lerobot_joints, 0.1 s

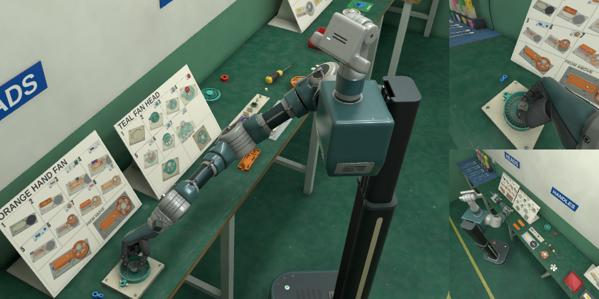R joints 54 -2 -69 60 18 -52 88, 656 207 34, 9 48 -87, 98 -20 -1, 7, tips 16 32 124, 15 63 125, 7 45 63, -10 42 56, -22 42 51. Torso joints 716. Base. Camera 419 1184 1337, -2 -75 -66, -100 3 0
{"j1.pos": 53.9, "j2.pos": -2.4, "j3.pos": -68.8, "j4.pos": 59.5, "j5.pos": 18.0, "j6.pos": -52.4, "j7.pos": 87.8, "grip.pos": 7, "thumb_x.pos": 15.5, "thumb_y.pos": 32.0, "thumb_z.pos": 123.8, "index_x.pos": 15.2, "index_y.pos": 63.0, "index_z.pos": 125.2, "middle_x.pos": 6.6, "middle_y.pos": 45.3, "middle_z.pos": 62.6, "ring_x.pos": -9.8, "ring_y.pos": 42.1, "ring_z.pos": 56.1, "little_x.pos": -21.7, "little_y.pos": 41.6, "little_z.pos": 51.2, "t1.pos": 716.1, "forward.pos": 0.0, "left.pos": 0.0, "turn_left.pos": 0.0}

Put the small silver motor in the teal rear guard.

{"j1.pos": 54.8, "j2.pos": -2.2, "j3.pos": -71.1, "j4.pos": 58.6, "j5.pos": 19.1, "j6.pos": -51.1, "j7.pos": 89.3, "grip.pos": 0, "thumb_x.pos": 20.4, "thumb_y.pos": 71.8, "thumb_z.pos": 102.5, "index_x.pos": 24.4, "index_y.pos": 22.0, "index_z.pos": 102.1, "middle_x.pos": 6.6, "middle_y.pos": 44.9, "middle_z.pos": 62.7, "ring_x.pos": -10.0, "ring_y.pos": 42.0, "ring_z.pos": 56.2, "little_x.pos": -21.1, "little_y.pos": 41.2, "little_z.pos": 51.5, "t1.pos": 715.3, "forward.pos": -0.1, "left.pos": -0.1, "turn_left.pos": 0.0}
